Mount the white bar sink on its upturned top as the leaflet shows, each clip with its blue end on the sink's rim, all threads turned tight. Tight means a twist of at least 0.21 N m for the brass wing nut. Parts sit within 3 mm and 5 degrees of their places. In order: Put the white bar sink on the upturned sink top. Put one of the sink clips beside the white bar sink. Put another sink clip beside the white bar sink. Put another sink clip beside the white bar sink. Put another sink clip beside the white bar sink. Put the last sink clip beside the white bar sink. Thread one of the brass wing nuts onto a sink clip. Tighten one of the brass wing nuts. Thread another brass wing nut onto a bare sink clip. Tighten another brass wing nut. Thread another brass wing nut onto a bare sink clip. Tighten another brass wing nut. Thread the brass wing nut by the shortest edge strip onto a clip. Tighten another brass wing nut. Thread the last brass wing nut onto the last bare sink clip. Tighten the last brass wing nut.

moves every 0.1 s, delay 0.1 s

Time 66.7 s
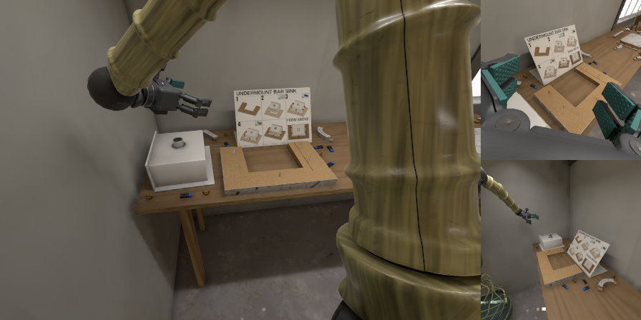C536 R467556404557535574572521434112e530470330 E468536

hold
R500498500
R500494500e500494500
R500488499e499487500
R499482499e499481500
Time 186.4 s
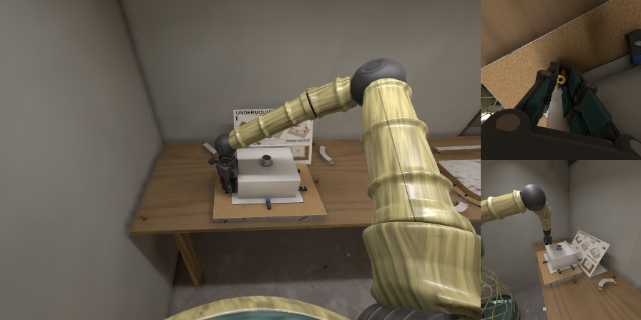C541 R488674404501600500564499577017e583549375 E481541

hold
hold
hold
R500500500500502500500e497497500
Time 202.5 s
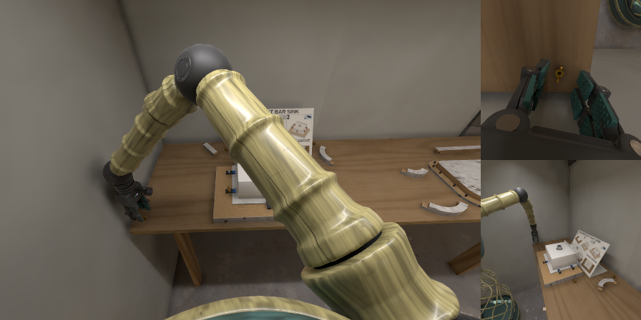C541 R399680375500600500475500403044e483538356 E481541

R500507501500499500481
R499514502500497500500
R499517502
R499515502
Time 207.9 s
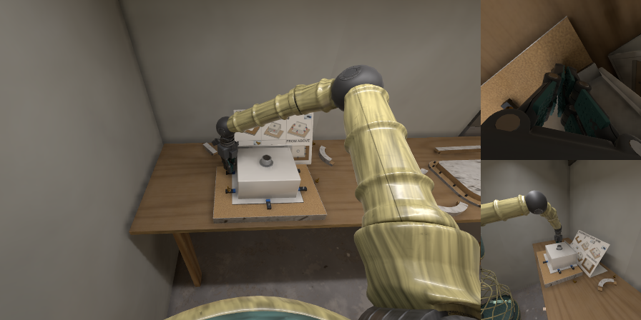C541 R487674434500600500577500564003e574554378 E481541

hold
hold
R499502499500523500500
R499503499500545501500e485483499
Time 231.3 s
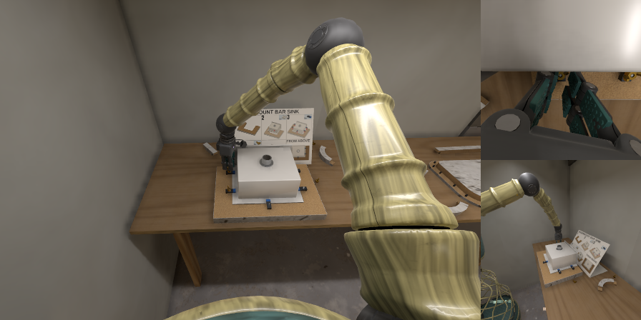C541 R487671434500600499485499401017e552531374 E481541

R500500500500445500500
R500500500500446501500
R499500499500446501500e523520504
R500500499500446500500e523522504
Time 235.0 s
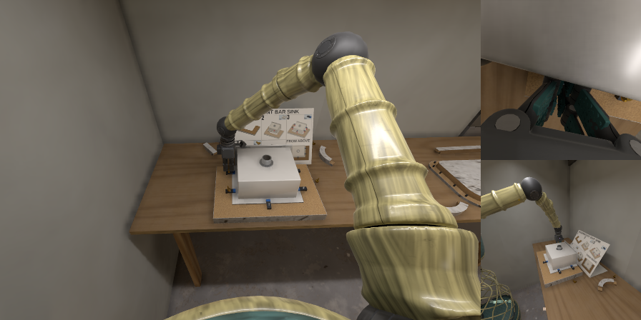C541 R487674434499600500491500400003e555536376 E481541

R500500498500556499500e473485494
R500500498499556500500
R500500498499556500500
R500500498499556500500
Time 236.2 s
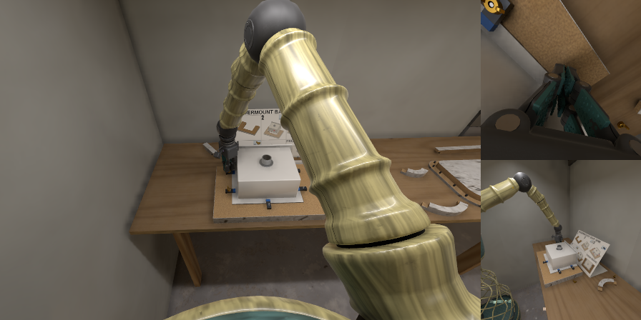C541 R488674434500600501452499588003e515522364 E481541

R498501499500556500500
R498501499500556500500e468504488
R498501499500555500500
R499501499499555500500
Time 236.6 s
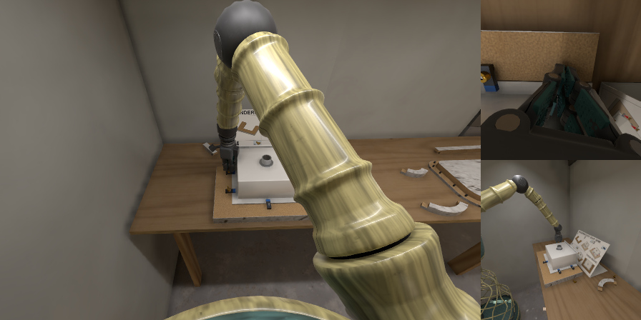C541 R488674434500600500534500594003e501523360 E481541

R499501499500556499500
R499501500500556499500e468511487
R499501500500551499500
R499501500499531500500
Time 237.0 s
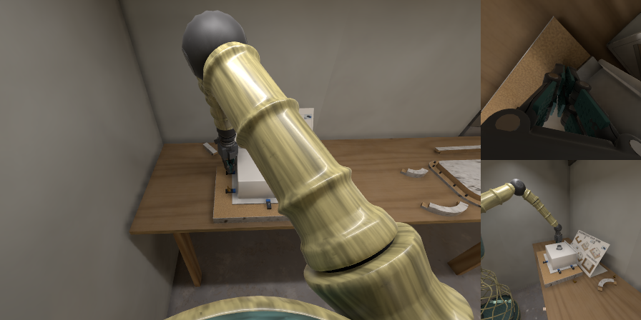C541 R488674434500600500593500537003e488526354 E481541

hold
R499501500500503500500
hold
hold
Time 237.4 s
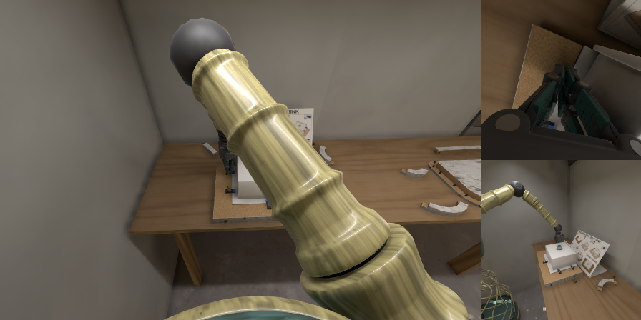C541 R487674434500600500599500512004e483528353 E481541

R499501500500501500511
hold
hold
hold
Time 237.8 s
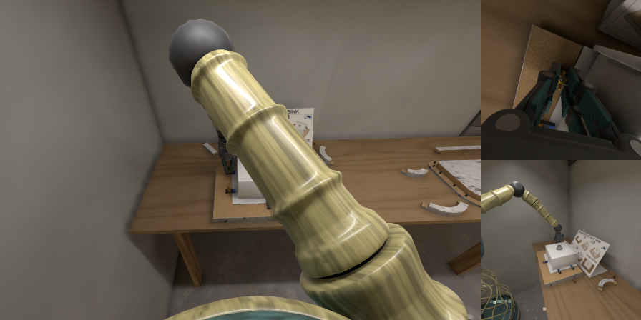C541 R487675434501600500599499511017e483528352 E481541

hold
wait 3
R501499500
hold
R501500500
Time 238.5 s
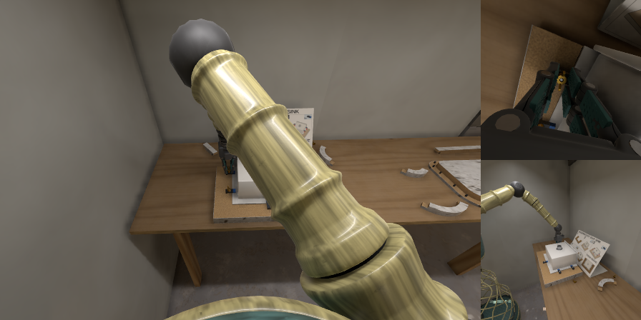C541 R487675434500600500599500511017e483528352 E481541

hold
hold
R500498499
R500491499
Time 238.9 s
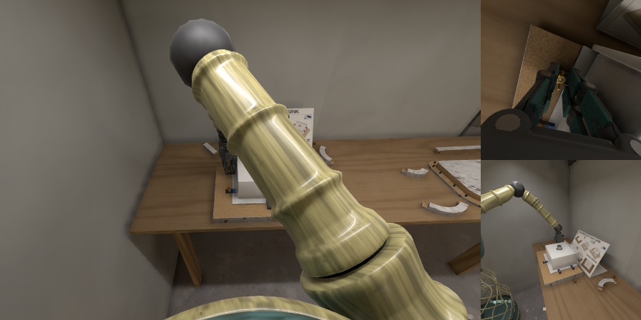C541 R488675434500600500599500511017e484528352 E481541

R500481500
R501468500
R502457499500499500500
R504446499500498500500
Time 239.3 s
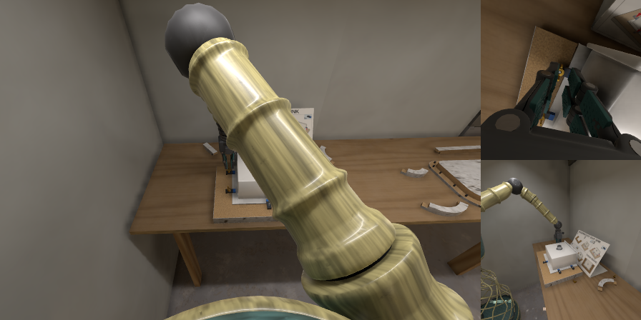C541 R488664434500600500599500511017e484523349 E481541

R506440499500497500500
R511439498499496500500
R517440498499494500527
R525443498499490500500e523463484
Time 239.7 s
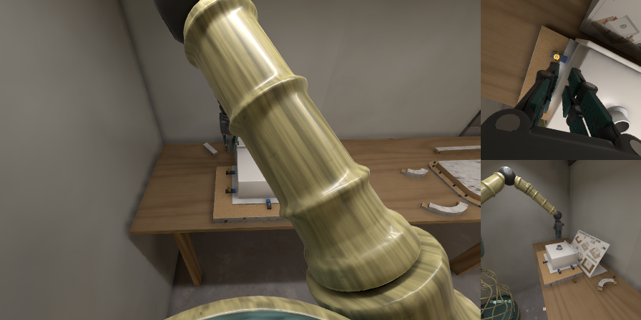C541 R492639433500600500599500516017e486507341 E481541

R534448497499487500500e530464487
R545459497500483500500e538468492
R553472496500479500500e544472498
R559488496500477500500e550479505
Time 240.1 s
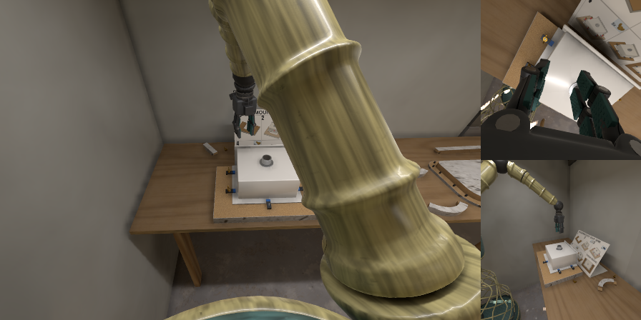C541 R508618432500600500592500538044e499491334 E481541

R561502496500475499500e553485510
R561513497500475499500
R559519497499476499500
R558524497499476500500
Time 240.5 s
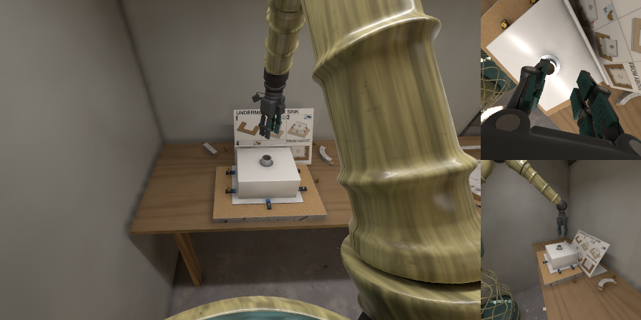C541 R535620430500600500572500569044e522484337 E481541

R556527498500475500500
R555529500501474500500e557511517
R553532501501472499500e558515517
R550536501500469499500
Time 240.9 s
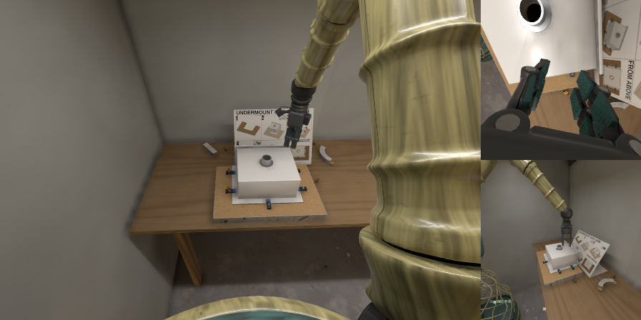C541 R559632429499600500540500592044e547487345 E481541

R546541501500467499500
R543544499500466500500
R540546496500466500500
R538548494501465500500
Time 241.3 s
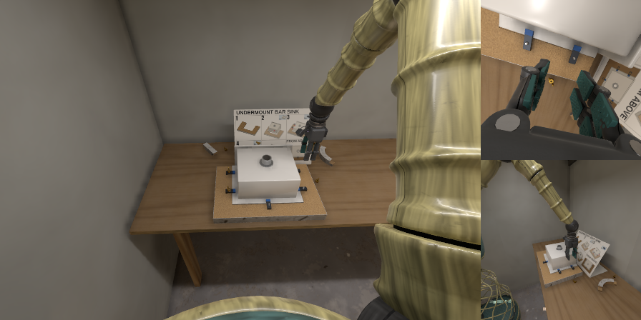C541 R580651429499600499490501600044e572498352 E481541

R534549494501465500500e549537511
R527547496501468500500e541537510
R520541498501473500500e531534509
R513531498501479499500e521525506
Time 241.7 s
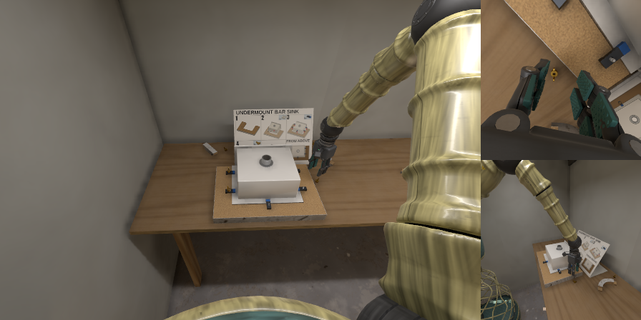C541 R593672427499600500443500582044e592514357 E481541

R508521498501486499500
R503510498500493500500
R500502499500498500500
hold
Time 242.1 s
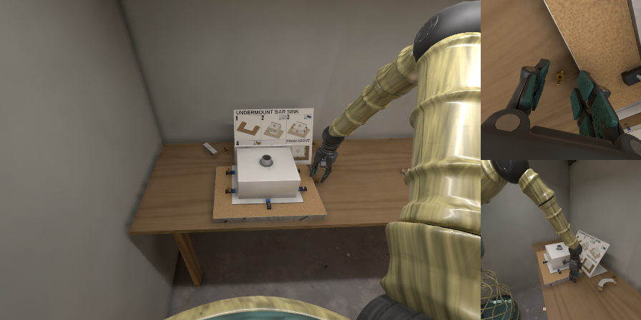C541 R597681426499600500429500570044e599523359 E481541

hold
hold
hold
R499498500
hold
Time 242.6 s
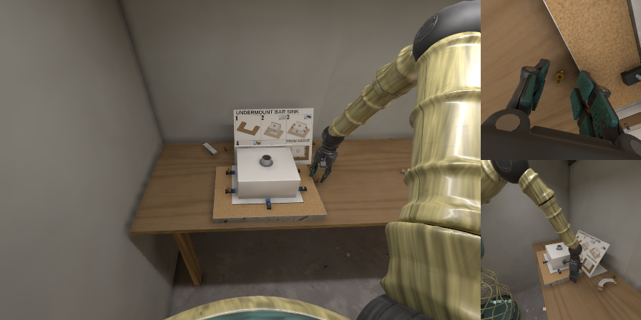C541 R597680427500600500429500571044e599522359 E481541

hold
hold
R502507501500499500481
R504514503500498499500
R504518502500498499500
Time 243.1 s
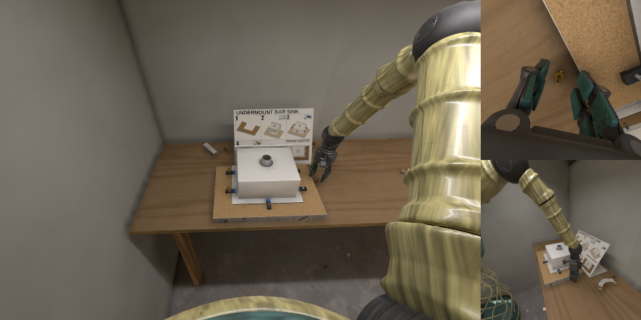C541 R597681427499600500429500570044e599523360 E481541

R506525500
R508526498
R509526497
hold
